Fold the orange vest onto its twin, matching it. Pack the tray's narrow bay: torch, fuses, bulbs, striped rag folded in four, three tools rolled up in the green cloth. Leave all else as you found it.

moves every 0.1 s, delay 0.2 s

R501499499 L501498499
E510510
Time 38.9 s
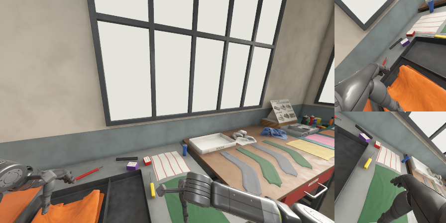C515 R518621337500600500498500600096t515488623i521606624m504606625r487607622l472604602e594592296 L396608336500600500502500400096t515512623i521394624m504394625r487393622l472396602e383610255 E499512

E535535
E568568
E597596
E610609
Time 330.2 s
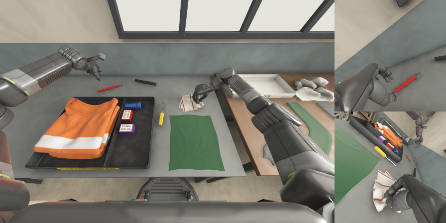C553 R549632375486599500401486500000t514537625i525547625m507551625r490543556l478542551e591578304 L397600396496599513533514407034t515478624i524429625m506429625r490459566l478461559e384550290 E500550

R502499499t505533484i494487494m498486492r500500501
R503499499500500499500t503515493i498502500m499500497r500499504l501498502
R503499499t502492499i500518501m500516500r500498508l500499504
R503499499500500498500t502484500i500520501m501521501r500499506l500499505
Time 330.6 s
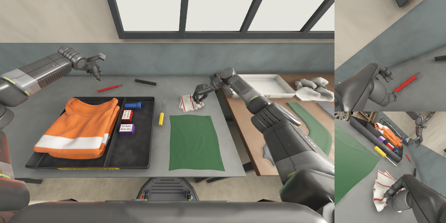C553 R549632375487599500401487500000t513538625i524548625m505551625r490542557l478541552e591578304 L397600396496599513533514407034t515478624i524429625m506429625r490459566l478461559e384550290 E500550

Rt501479501i500523499m500520501r500500502l500499504
R502498499t500488500i499514499m500509500r500500502l500500502
R503498498500500499500t500497500i500506500m500502500l500500502
R503498498501500498500i500500501r500500502
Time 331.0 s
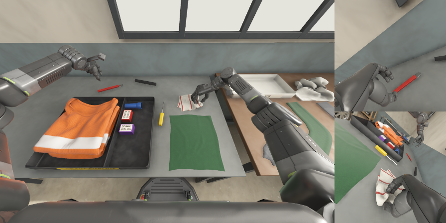C553 R550632375488599500401488500035t515522624i524570625m506573625r490541563l478539557e591577304 L397600396496599513533514407034t515478624i524429625m506429625r490459566l478461559e384550290 E500550

R503498499i500499500r500500502l501500502
R502499499500500499500r500499501
R503499499r500499501
R503499499500500498500l500499501
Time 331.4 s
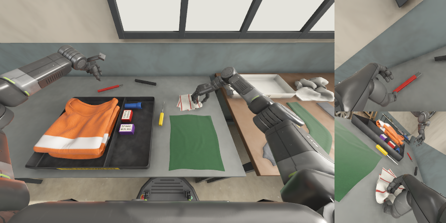C553 R551632375490600501400490500036t515521624i524572626m506573625r490541566l478540559e592577303 L397600396496599513533514407034t515478624i524429625m506429625r490459566l478461559e384550290 E500550

hold
R503498499
R502499498500500499500
hold
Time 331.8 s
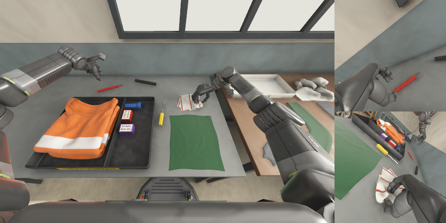C553 R552632375492600500400492500036t515521624i523572625m506573625r490540566l478539560e592577304 L397600396496599513533514407034t515478624i524429625m506429625r490459566l478461559e384550290 E500550

hold
hold
R502496499500500499500
R504492499500500498500
R505486499500500496500
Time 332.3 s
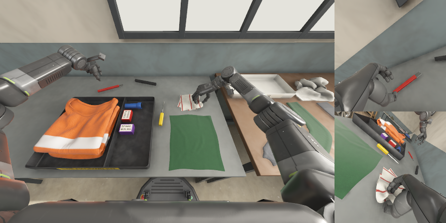C553 R552632375493600500400493500036t515521624i523572625m506573625r490540566l478539560e593576303 L397600396496599513533514407034t515478624i524429625m506429625r490459566l478461559e384550290 E500550

R506483499500500496500
R507478500500501496500e507486502
R507474501500503498500e508485501
R506472504500506499500
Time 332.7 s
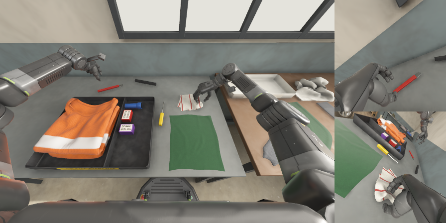C553 R554627375498600500400498500036t515521624i523572625m506573625r490540566l478539560e594574303 L397600396496599513533514407034t515478624i524429625m506429625r490459566l478461559e384550290 E500550

R505472507500510500500
R504474510500514500500
R503476512500517500500
R502480511500516500500
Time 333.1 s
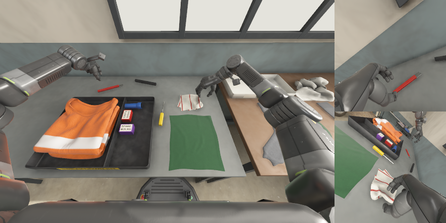C553 R557616377500600500400500510036t515521624i523572625m506573625r490540566l478539560e598568303 L397600395496599513533514407034t515478624i524429625m506429625r490459566l478461559e384550290 E500550

R501484509500513500500
R501490507500510500500
R501492505500507500500
hold
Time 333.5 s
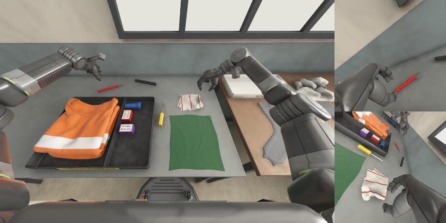C553 R557609382500600500405500530036t515521624i523572625m506573625r490540566l478539560e599565303 L397600396496599513533514407034t515478624i524429625m506429625r490459566l478461559e384550290 E500550

hold
hold
R498499498501502500500t500503500i500498500m500497500
R496499497501505500500t500505500i500495500m500495500
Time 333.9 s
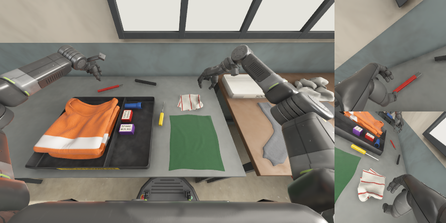C553 R557608383500600500406500534036t515521624i523572625m506573625r490540566l478539560e599565303 L397600396496599513533514407034t515478624i524429625m506429625r490459566l478461559e384550290 E500550

R494499495500509500500m500495500
R491500494500511501500i500499500m500498500
R489501493500514500500t501513497i499494499m500493498r500501498l501501498
R487501493500517500500t500503499i500498499m500498499r500500499l501500500e512499491
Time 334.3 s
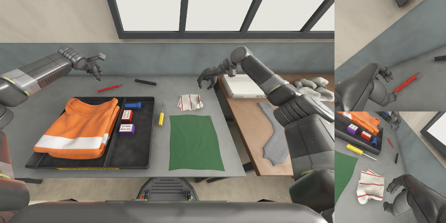C553 R555608382500600500409500542027t515526624i523568625m506568625r490540566l478539560e601566302 L397600395496599513533514407034t515478624i524429625m506429625r490459566l478461559e384550290 E500550

R486500492500519500500t501510497i500494499m500494498r500500498l500500498
R486501492500519501500t499494502i501502501m500503501r500500501l500500501
R486502491500518501500t499494502
R486503491500518500500
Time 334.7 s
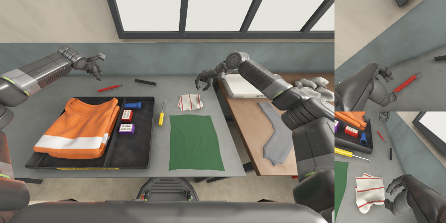C553 R550608379500600500421500562014t516534622i523563624m506563624r490540565l479539558e606565298 L397599395496599513533514407034t515478624i524429625m506429625r490459566l478461559e384550290 E500550

R487502492500518500500
R487503492500519500500
R487503491500519500500
R487504491500519500500
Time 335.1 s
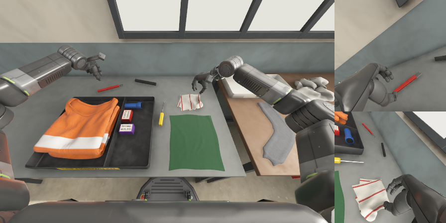C553 R545610377500600500439500579024t515527625i524566625m506567625r490540566l479539560e608566296 L397599396496599513533514407034t515478624i524429625m506429625r490459566l478461559e384550290 E500550

R488504491500518501500
R488504491500518501500
R489504492500518500500
R488504492500519500500e490503507
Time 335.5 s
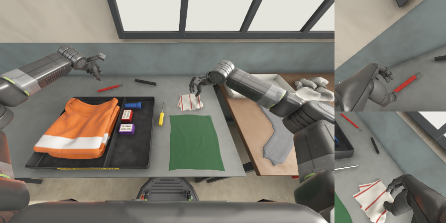C553 R540612373500600500461500592024t515527625i524566625m506567625r490540566l479539560e608567297 L397599396496599513533514407034t515478624i524429625m506429625r490459566l478461559e384550290 E500550

R489504491500519500500
R489505491500519500500
R489506491500518500500
R490507491500518500500
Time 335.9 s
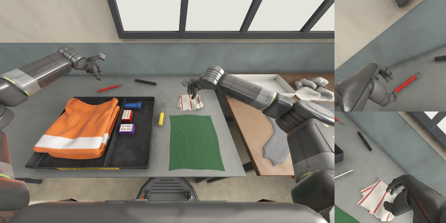C553 R534614370500600500489500599024t515527625i524567625m506567625r490540566l479539560e603570300 L397599396496599513533514407034t515478624i524429625m506429625r490459566l478461559e384550290 E500550

R490508491500518500500
R490509491500519500500
R490509491500519500500
R491509491500519500500
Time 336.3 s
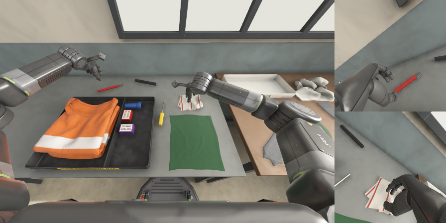C553 R531617367500600501511500599024t515527625i524567625m506567625r490540566l479539560e598572302 L397600396496599513533514407034t515478624i524429625m506429625r490459566l478461559e384550290 E500550

R491510491500518500500e480508507
R491511491500518500500e479507507
R491511491500518500500
R492511491500518500500
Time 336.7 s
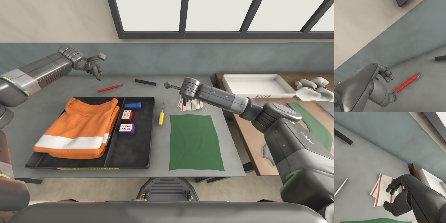C553 R527621364500600501537500593024t515527625i524567625m506567625r490540566l479539560e591576305 L397600396496599513533514407034t515478624i524429625m506429625r490459566l478461559e384550290 E500550

R493510492500516500500
R495509493500513500500
R496506494500510500500
R498504495500507500500
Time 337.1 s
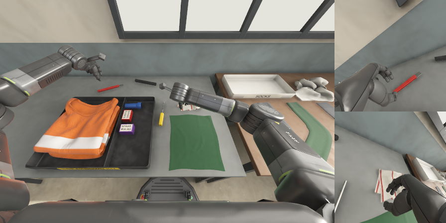C553 R523626361500600501557500582024t515527625i524567625m506567625r490540566l479539560e582581306 L397600396496599513533514407034t515478624i524429625m506429625r490459566l478461559e384550290 E500550

R499501497500504500500
R500500499
hold
hold
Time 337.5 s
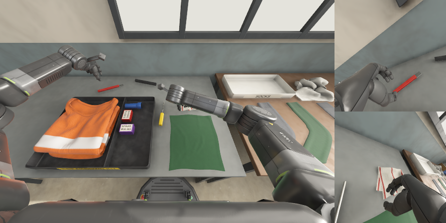C553 R522628360500600501564500577024t515527625i524567625m506567625r490540566l479539560e578583307 L397600396496599513533514407034t515478624i524429625m506429625r490459566l478461559e384550290 E500550

hold
R501502498
R500505497
R500507497499500500500
R500506497
R500504498
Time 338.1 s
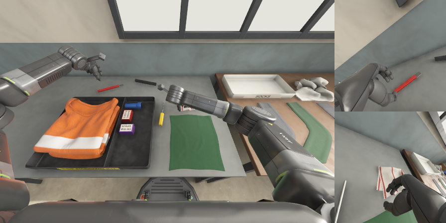C553 R522629359500600501564500577024t515527625i524567625m506567625r490540566l479539560e578583306 L397600396496599513533514407034t515478624i524429625m506429625r490459566l478461559e384550290 E500550

hold
hold
R501499499
hold
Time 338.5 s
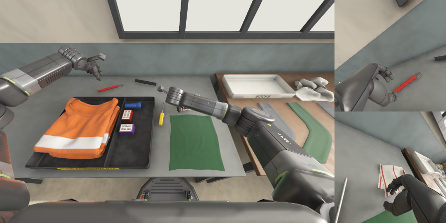C553 R522631359500600500564500577024t515527625i524567625m506567625r490540566l479539560e578584306 L397600396496599513533514407034t515478624i524429625m506429625r490459566l478461559e384550290 E500550

R501500499
R501501499
R501502499
R501502499
R501502499
R501502499
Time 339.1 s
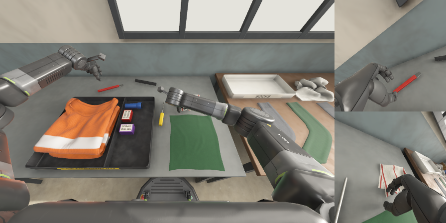C553 R522632359500600500564500577024t515527625i524567625m506567625r490540566l479539560e578585306 L397600396496599513533514407034t515478624i524429625m506429625r490459566l478461559e384550290 E500550

R501503499
R501503499
R501503499
hold
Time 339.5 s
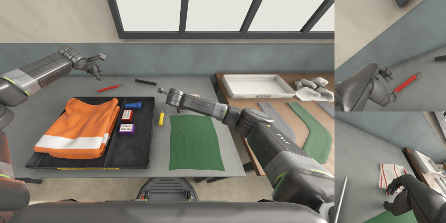C553 R522633359500600500564500577024t515527625i524566625m506567625r490540566l479539560e578585305 L397600396496599513533514407034t515478624i524429625m506429625r490459566l478461559e384550290 E500550

Ri500501500
hold
R501503499
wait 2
Rt500504500i500499501m500498501
Rt500506500i500497501m500496501
Rt500506500i500496500m500495500
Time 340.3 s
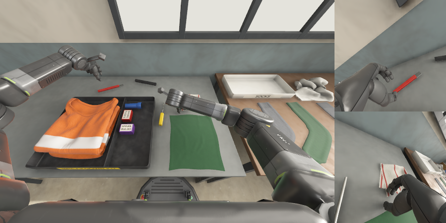C553 R522633359500600500564500577024t515527625i524566625m506567625r490540566l479539560e578586306 L397600396496599513533514407034t515478624i524429625m506429625r490459566l478461559e384550291 E500550

R500503498t500505500i500494500m500494500
Rt500505500i500495500m500494500
R500502497t500505500i500495500m500495500
Rt500505500i500495500m500494500
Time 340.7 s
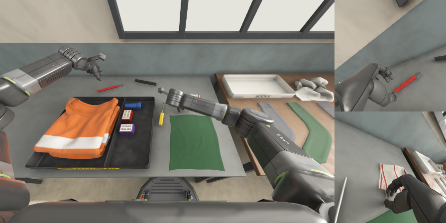C553 R522633359500600501564500577013t515533625i523561625m506561625r490540566l479539560e578585306 L397600396496599513533514407034t515478624i524429625m506429625r490459566l478461559e384550291 E500550

Rt500505500i500495500m500495500
Rt500506500i500495500m500495500
Rt500506500i500495500m500495500
R501503498t500506500i500496500m500495500
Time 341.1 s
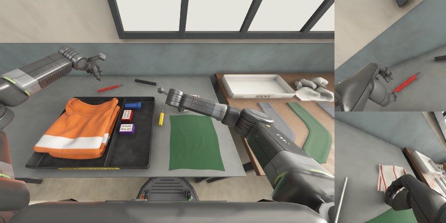C553 R522633359500600500564500577000t515539625i523554625m506554625r490540566l479539560e578585306 L397600396496599513533514407034t515478624i524429625m506429625r490459566l478461559e384550291 E500550

Ri500495499m500495500
Rt501516494i498492497m499492496r500500499l500500499
Rt503530487i496486494m498487492r500500497l500500497
R501502498t505540479i494482491m497483489
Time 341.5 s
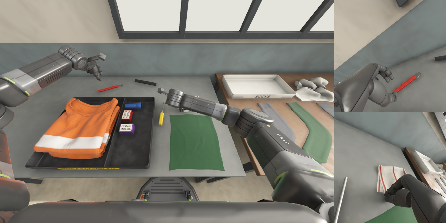C553 R522633359500600500564500577000t515542626i524550626m506548626r490540566l479539560e578585306 L397600396496599513533514407034t515478624i524429625m506429625r490459566l478461559e384550291 E500550

Rt504538480r500500497l501500497
R501502499i492484492r500500497
Rr500500497l501501498
Rr500500497l500501498
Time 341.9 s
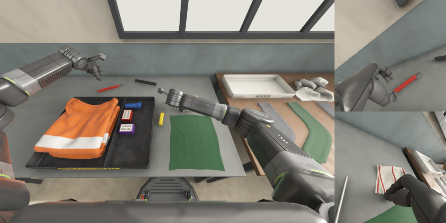C553 R522633359500600500564500577000t516547625i524548625m506546624r490540563l479539557e578586306 L397600396496599513533514407034t515478624i524429625m506429625r490459566l478461559e384550291 E500550

Rr500500497l500500498
R501503499l500500498
Rr500501498l500501498
hold
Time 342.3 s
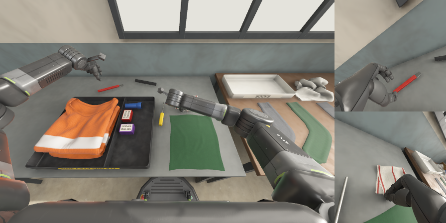C553 R522633359500600500564500577000t516547625i525547625m506546624r490540558l479540553e578586306 L397600396496599513533514407034t515478624i524429625m506429625r490459566l478461559e384550291 E500550

Rr500501498l500501499
Rr499501499l500501499
hold
R501502498r500502499
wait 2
R501497499
R502494499500499499500
R502488500501499499500
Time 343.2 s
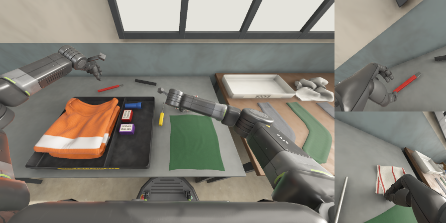C553 R522633359500600500564500577000t516547625i525548625m506546624r490543556l478542551e578586306 L397600396496599513533514407034t515478624i524429625m506429625r490459566l478461559e384550291 E500550

R503482500502498499500r499500500
R502479501502498499500
R502479501501497499500
R502480500501497499500t499497500i499503501m500504501r500499503l501499502
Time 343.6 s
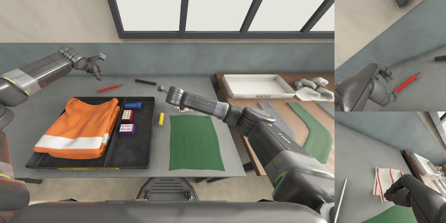C553 R523627359501600502562498578000t516547625i525548625m506546624r490543556l478542551e579583306 L397600396496599513533514407034t515478624i524429625m506429625r490459566l478461559e384550290 E500550

R502480500501498499500r500498505l501498504
R502483500501498499500t499497500i499501500r500498506l501498506
R501487500501499499500t499500499i499499499r500499506
Rt500504498i499497499m499500500r500500503
